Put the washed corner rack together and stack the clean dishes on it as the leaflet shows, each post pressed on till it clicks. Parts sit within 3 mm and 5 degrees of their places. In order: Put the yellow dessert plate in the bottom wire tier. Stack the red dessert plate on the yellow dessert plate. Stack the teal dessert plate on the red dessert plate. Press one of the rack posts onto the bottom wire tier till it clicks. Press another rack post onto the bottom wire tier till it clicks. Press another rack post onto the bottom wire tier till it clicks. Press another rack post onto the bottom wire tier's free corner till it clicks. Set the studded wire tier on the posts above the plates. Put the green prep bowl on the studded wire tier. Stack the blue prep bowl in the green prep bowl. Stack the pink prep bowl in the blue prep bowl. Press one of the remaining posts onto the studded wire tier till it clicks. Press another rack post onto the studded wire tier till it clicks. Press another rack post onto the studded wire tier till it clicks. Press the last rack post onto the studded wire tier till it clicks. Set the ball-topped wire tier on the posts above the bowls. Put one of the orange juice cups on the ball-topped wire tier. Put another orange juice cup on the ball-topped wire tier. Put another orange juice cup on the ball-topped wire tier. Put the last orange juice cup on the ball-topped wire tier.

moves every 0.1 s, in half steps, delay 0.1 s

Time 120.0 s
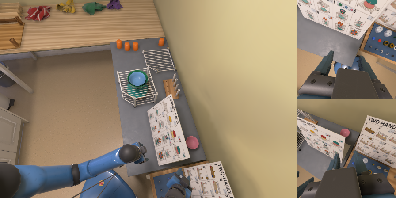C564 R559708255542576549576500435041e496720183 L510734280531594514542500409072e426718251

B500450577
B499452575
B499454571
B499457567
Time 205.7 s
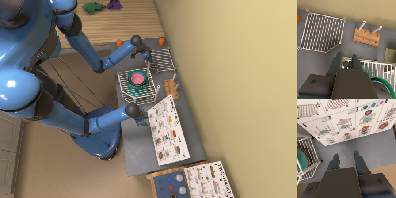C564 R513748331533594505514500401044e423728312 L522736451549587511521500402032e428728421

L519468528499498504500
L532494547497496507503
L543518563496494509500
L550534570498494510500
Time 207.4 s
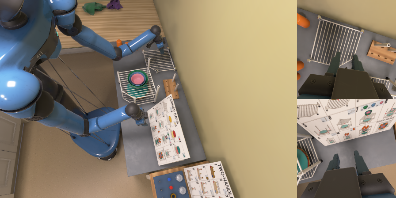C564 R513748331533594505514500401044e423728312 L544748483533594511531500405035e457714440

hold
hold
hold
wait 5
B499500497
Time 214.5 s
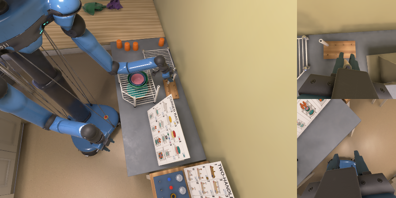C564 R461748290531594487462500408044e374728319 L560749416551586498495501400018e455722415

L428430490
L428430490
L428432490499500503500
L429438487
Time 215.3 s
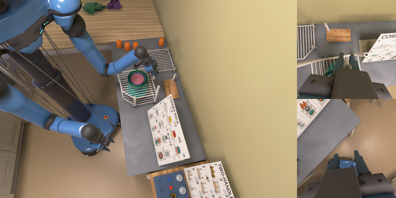C564 R461748290531594487462500408044e374728319 L528725407550586498495500400018e441727413

L426520431
L426520431
L427520433
L428520435
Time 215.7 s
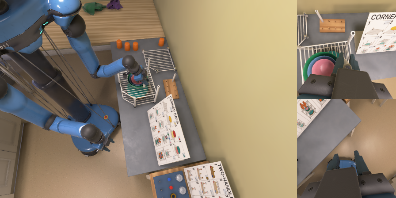C564 R461748290531594487462500408044e374728319 L512729392550586498495500400018e426729412

L434520441
L446520449
L467524467
L486526486
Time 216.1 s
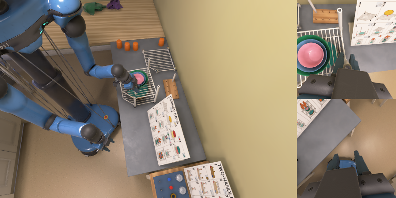C564 R461748290531594487462500408044e374728319 L498734380550586498495500400018e415730416

L496518495
hold
hold
hold
hold
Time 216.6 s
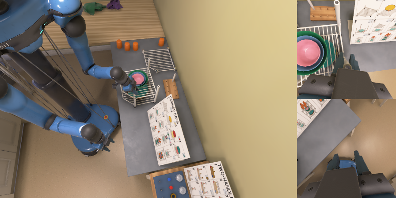C564 R461748290531594487462500408044e374728319 L497737379550587497495500400018e412730418

L500514500
L501530502
L501532502
L500528500
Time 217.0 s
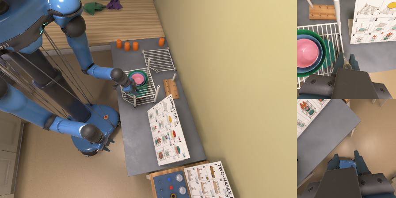C564 R461748290531594487462500408044e374728319 L498741379550587498495500400018e411729419

L500524500
L498524501
L498524501
L500522500
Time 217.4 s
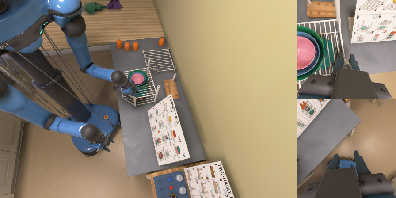C564 R461748290531594487462500408044e374728319 L498747379550587498495500400018e408729421

L498526501
L500536500
L501542502
L501544502
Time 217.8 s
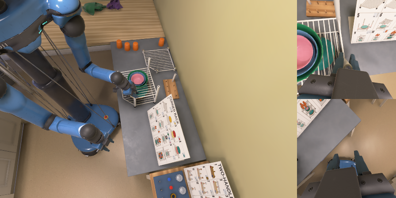C564 R460748290532594487462500408044e374728319 L497750379551586498496500400019e407729422

L501544502
L501540502
L501532502
hold
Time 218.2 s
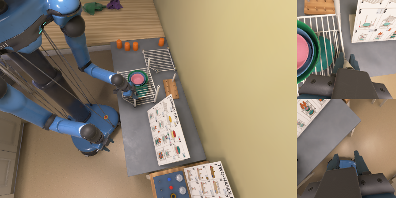C564 R460748290531594487462500408044e374728319 L497755378551586498495500400018e405728423

hold
L501514502
L501508502
L501500502
L501494502
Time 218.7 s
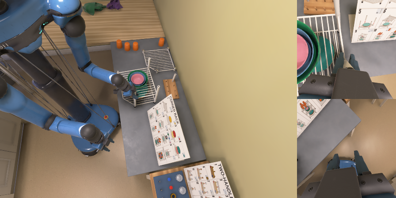C564 R461748290531594487462500408044e374728319 L497754379551586497495500400018e405729423

L501492502
hold
hold
hold
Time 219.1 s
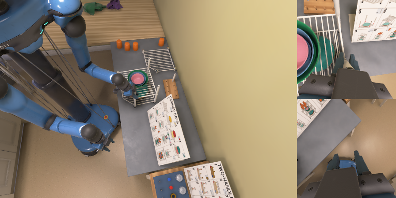C564 R461748290531594487462500408044e374728319 L498754379550587497495500400018e405729422

L500498500502500499514
hold
L501498502500500500500
hold
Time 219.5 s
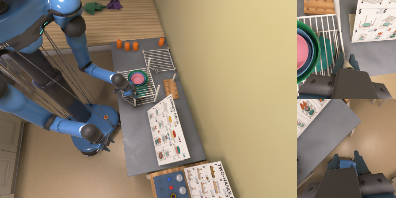C564 R461748290531594487462500408044e374728319 L498754379550587497495500400021e405729422

L498500501
hold
L500496500
L500478500
L500456500
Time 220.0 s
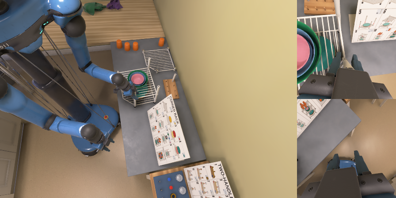C564 R461748290531594487462500408044e374728319 L498753379550587497495500400032e406729422

L500434500
L500422500
L503426503
L509440507
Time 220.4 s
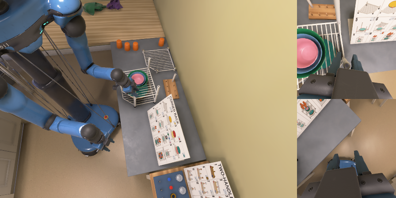C564 R461748290531594487462500408044e374728319 L498740379550587497495500400032e411729419

L524470519
L542498534500498500503
L560518549500496500500
L574530558500496500500
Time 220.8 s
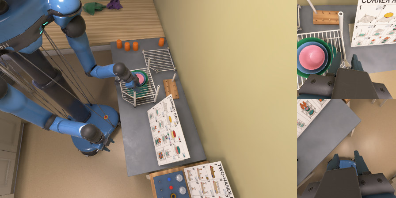C564 R461748290531594487462500408044e374728319 L503732383550587497496500400032e417730414

L578534563502496499500
L580532563501496497500
L580532563499496498500
L578532563500496500500
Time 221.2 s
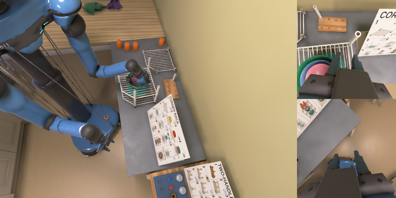C564 R461748290531594487462500408044e374728319 L520739397550587499498500400035e424730413

L578532563502496499500
L580534563502496499500
L581534564499496498500
L578532563499496498500
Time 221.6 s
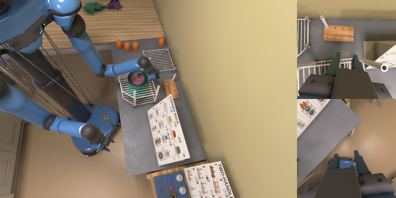C564 R461748290531594487462500408044e374728319 L538747411550587501501500400035e436728413

L578532563502496499500
L580532563502496499500
L580532563500496500500
L577532561499496498500
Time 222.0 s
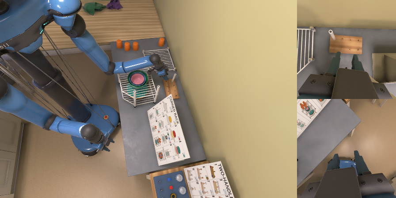C564 R461748290531594487462500408044e374728319 L556754425550587502504500400035e450724417

L577532561501496497500
L575532560502496499500
L560524549
L541516532500498500500
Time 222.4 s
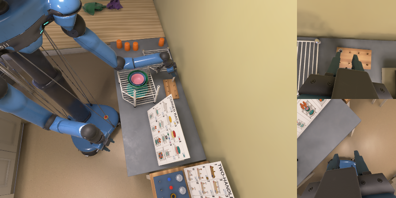C564 R461748290531594487462500408044e374728319 L573762439550587503507500400035e465716423

L522508513
hold
hold
hold
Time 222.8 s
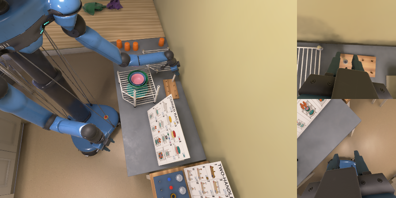C564 R461748290531594487462500408044e374728319 L579764444549587504508500400035e472711425

L500500500
hold
L501510502
L502526499
